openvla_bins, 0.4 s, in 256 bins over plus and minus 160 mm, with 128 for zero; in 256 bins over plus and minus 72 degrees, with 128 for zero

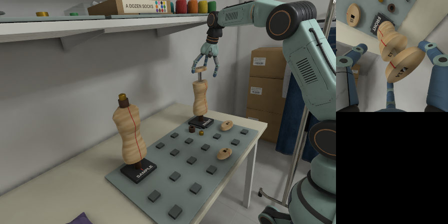R 202 -234 975, -12 79 60, -77 -46 45, 122, tips 0 -66 149, 63 31 147, -64 30 147. Base. Camera 569, -10 -90 -41

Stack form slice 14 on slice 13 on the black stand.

132 165 144 128 128 128 192 128 128 128 129 127 128 128 127 128 128 128 128
